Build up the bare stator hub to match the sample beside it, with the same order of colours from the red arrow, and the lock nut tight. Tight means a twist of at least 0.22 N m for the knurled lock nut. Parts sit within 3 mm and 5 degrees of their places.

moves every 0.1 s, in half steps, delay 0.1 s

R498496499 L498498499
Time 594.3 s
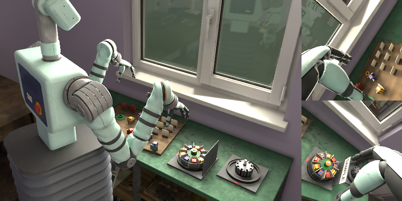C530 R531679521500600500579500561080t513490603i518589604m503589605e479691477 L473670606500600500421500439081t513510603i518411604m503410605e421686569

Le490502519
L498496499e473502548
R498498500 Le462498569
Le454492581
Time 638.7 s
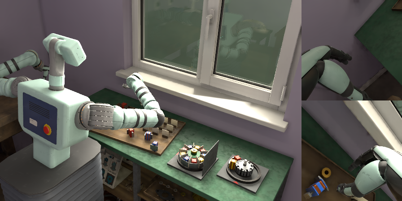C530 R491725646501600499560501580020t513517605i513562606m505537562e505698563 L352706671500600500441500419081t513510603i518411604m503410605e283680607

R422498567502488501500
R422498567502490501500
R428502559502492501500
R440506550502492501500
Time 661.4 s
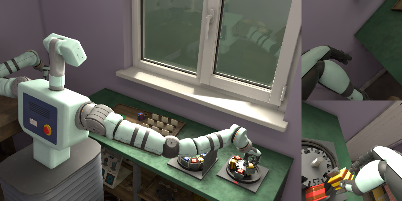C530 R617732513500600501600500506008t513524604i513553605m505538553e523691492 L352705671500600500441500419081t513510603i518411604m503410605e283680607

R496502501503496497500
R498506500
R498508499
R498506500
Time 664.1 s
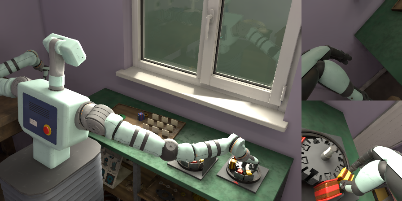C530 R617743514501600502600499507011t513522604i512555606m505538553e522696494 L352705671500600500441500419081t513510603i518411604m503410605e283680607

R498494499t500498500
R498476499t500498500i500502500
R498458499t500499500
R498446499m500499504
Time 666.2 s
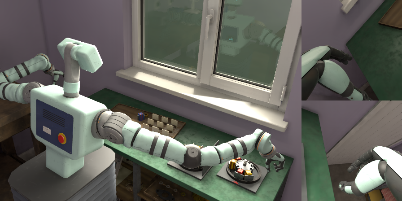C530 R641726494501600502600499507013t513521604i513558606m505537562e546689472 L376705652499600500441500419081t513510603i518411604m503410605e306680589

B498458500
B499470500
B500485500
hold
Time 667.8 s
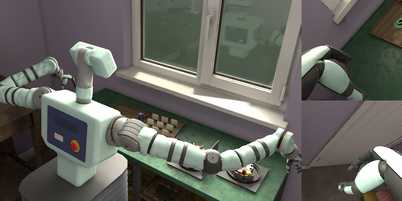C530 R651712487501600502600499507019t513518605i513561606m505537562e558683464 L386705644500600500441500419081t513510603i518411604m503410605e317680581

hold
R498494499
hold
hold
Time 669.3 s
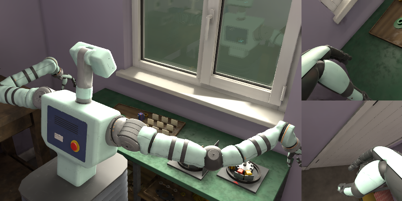C530 R651708490502600502599498511020t513517604i513562606m505537562e559682465 L386705644500600500441500419081t513510603i518411604m503410605e317680581

R474470626500458494500e509490527
R457466659500448492500e511488534
R433464686498436492500e513484544
R404462703498426492500e512480549
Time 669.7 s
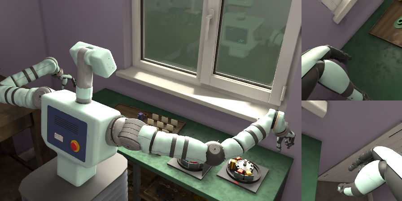C530 R644703520507600502590493544020t513517604i513562606m505537562e561679472 L386705644500600500441500419081t513510603i518411604m503410605e317680581

R371468709496418493500e511478553
R335476706495412495500e508474556
R300492698494408500500e506470566
R256510703496408507500e503476594
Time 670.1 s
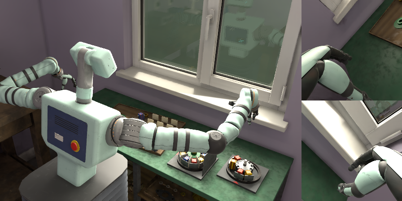C530 R614698565511599501547494588020t513517604i513562606m505537562e563673485 L386705644500600500441500419081t513510603i518411604m503410605e317679580

R212522716500414516500e492488634
R196518712503430520500e472494670
R201508682505448519500e450496673
R209500640504458516500e431490660
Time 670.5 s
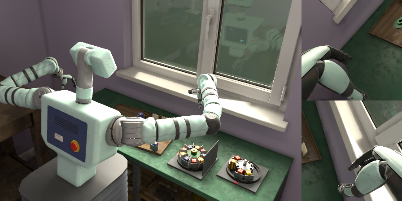C530 R553703610500600503492497600020t513517604i513562606m505537562e557670518 L386705645499600500441499419081t513510603i518411604m503410605e317679581

R218498599502462510500e415484645
R229498563501466504500e404480627
R250504531500468500500e399478608
R277512506501472498500e400478587
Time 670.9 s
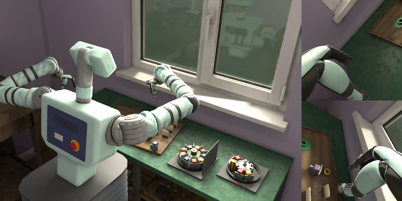C530 R493704630495600501466497594020t513517604i513562606m505537562e537665546 L386706644500600500441500419081t513510603i518411604m503410605e317680580

R310514490501476496500e405482567
R346516479499478496500e418484549
R383516476499482496500e433488535
R420512479501488496500e450494523
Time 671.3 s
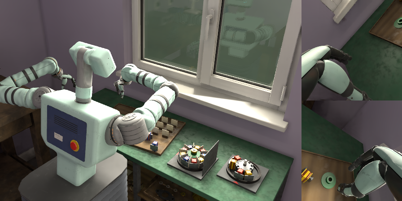C530 R455708628498600500450500587020t513517604i513562606m505537562e519661557 L386706644500600500441500419081t513510603i518411604m503410605e317679580

R455506486e468498514
R482500492500498500500
hold
hold
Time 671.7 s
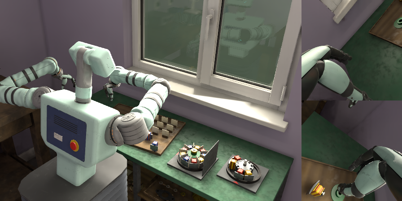C530 R447709626500600500447501585020t513517604i513562606m505537562e516660559 L386706644500600500441500419081t513510603i518411604m503410605e317679581

hold
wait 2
R501498496
R503498495
hold
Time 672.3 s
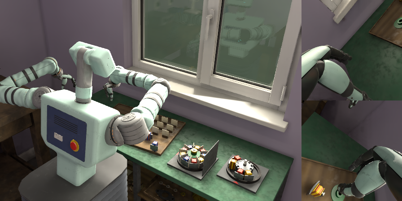C530 R447709626500600500447500585020t513517604i513562606m505537562e516660559 L386706644500600500441500419081t513510603i518411604m503410605e317679580

hold
R501496496
hold
R501508496
R501530496
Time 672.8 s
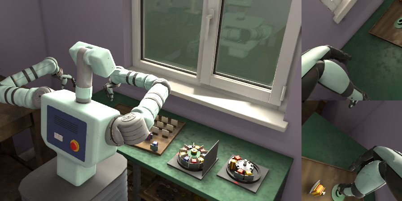C530 R447710626500600500447500585020t513517604i513562606m505537562e516661559 L386706644500600500441500419081t513510603i518411604m503410605e317679580

R500546498
R500552498
R501552496
R501550496
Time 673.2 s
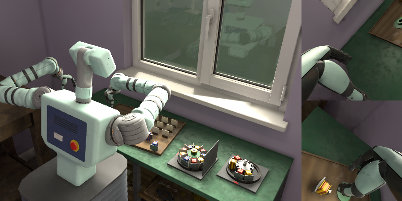C530 R447722626500600499447501585020t513517604i513562606m505537562e516668559 L386706645500600500441500419081t513510603i518411604m503410605e317679580

R501552496
R499552496502498501500
R501540498
R501520498
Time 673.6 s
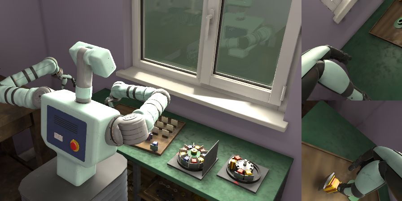C530 R447733626500600500446500584020t513517604i513562606m505537562e516675559 L386706645500600500441500419081t513510603i518411604m503410605e317679580

hold
hold
hold
R501514496
R501534496500498500500
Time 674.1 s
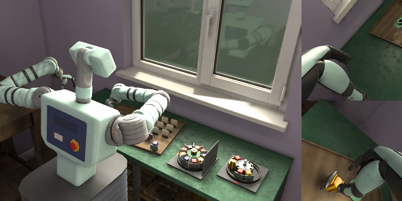C530 R447734626500600500446499584020t513517604i513562606m505537562e515677559 L386706644500600500441500419081t513510603i518411604m503410605e317679580

R500536498
R500530498t500501500i500498499
R501520496t500502500i500498500
R501512496t500503500i500496500
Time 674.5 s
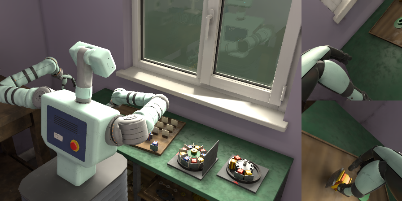C530 R447742626500600500445500584019t513517604i513561605m505537562e514682559 L386706645500600500441500419081t513510603i518411604m503410605e317679580

R501504498500498500500t500505500i500496500
Ri500494500
R499498496t500504500i500494500
Rt500504500i500495500
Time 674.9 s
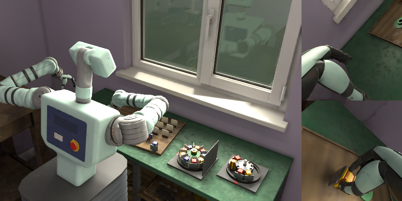C530 R447744626500600500444500583012t513522604i513556606m505537562e514682559 L386706644500600500441500419081t513510603i518411604m503410605e317679580

Rt500504500i500500499
Rt500505499i501493498
Rt501514495i503483494m500500498
Rt502523491i504474490m500500497
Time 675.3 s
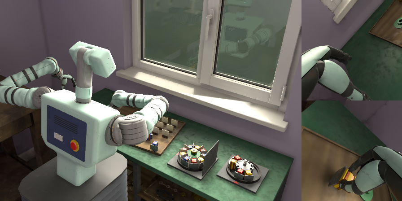C530 R447744626500600500444500583010t513523605i513555605m505537562e514682558 L386706644500600500441500419081t513510603i518411604m503410605e317679580

R500494498t503525490i505474489
R500480498m500500497
R501462498
R501442498t503525490m500500497
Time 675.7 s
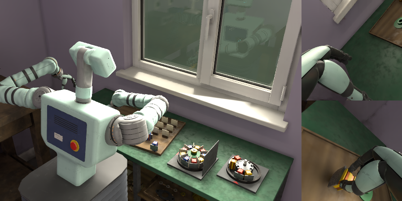C530 R447741626500600500444500583008t513524604i513553605m505537558e515680559 L386706645500600500441500419081t513510603i518411604m503410605e317679580

R503428495500502498500e505448505
R512424491500508498500
R527430483500514500500m500500498
R545446474500522500500
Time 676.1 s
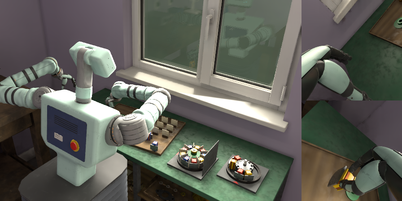C530 R449727625500600500448500585008t513524604i513553605m506537556e519669558 L386706645500600500441500419081t513510603i518411604m503410605e317680580

R560462469500528500500
R571480464500534500500m500500498
R575492461500538500500
R576496458498538500500
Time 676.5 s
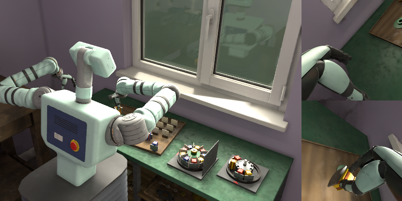C530 R462721618500600501469499595008t513524604i513553605m506537554e530662551 L386706644500600500441500419081t513510603i518411604m503410605e317680580

R576498458498538500500
R577500460500538498500
R577498460500538498500
R576498458498538499500
